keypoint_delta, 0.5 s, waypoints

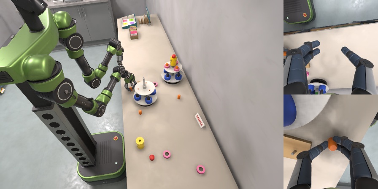R -166 1021 1025, 0 100 0, -92 0 -39, 10, tips 0 -13 142, 12 14 145, -12 14 146. L -257 911 1271, 0 100 0, 10 0 100, 56, tips 0 37 145, 12 -36 147, -12 -36 147. Base. Camera 1044, -5 73 68, 100 7 0

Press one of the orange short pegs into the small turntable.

R502475499491501496508501504t500531480i500473485m500471484 L500500500500500504500500495t500500500i500500500m500500500 B500500500
